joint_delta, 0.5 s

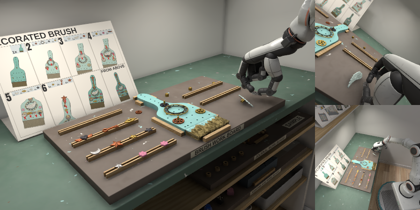R joints 78 23 96 31 53 -98, 312 -579 846, 3 -2 -100, 92 -39 3, 4, tips 24 48 155, 26 84 156, 9 64 89, -14 60 79, -31 59 72. Torso joints 369. Base. Camera 183 320 1205, 44 -80 -41, -89 -46 -4

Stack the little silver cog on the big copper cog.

R405375641518419594496t501510495i501492496m500500500r500500500l501499500 B500500500
